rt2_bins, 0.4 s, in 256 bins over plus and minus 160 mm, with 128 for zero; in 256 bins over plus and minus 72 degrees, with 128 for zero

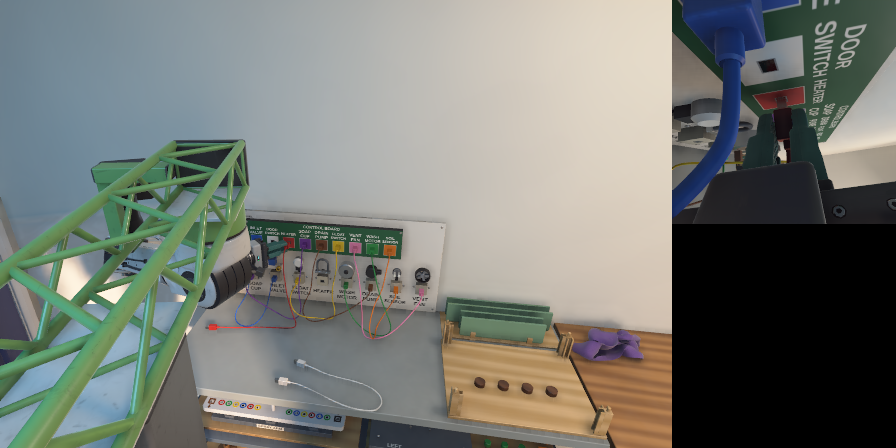R 906 -77 255, 56 -83 0, 0 0 100, 15. Base. Camera -387 -212 930, 91 -4 -42, -4 -100 0

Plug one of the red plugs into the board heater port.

0 135 126 128 128 128 128 254 128 128 128
